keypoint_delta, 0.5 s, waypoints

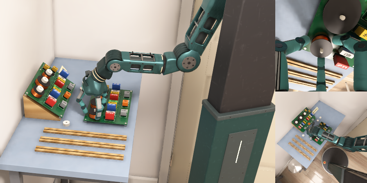R -104 913 1333, 0 100 0, 99 0 -14, 53, tips 0 -35 153, 30 17 152, -30 17 152. Base. Camera 949, 4 52 85, 100 -7 0

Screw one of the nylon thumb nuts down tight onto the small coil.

R501489500495500500504500499t500500500i501500500m500499500
